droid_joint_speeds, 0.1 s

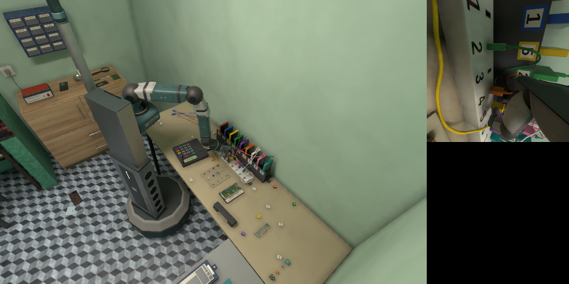R joints 63 81 94 -54 -64, 304 -534 45, -24 -72 -65, 95 -30 -2, 3, tips 18 35 107, 18 61 108, 6 45 62. Torso joints 806. Base. Camera -597 -919 1249, 59 35 -73, 53 -85 1

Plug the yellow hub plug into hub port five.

[0.00, 0.00, 0.00, 0.00, 0.00, 0.99, 0.000, 0.000, 0.000, 0.000, 0.000, 0.000, 0.000, 0.000, 0.000, 0.000, 0.000, 0.000, 0.00]
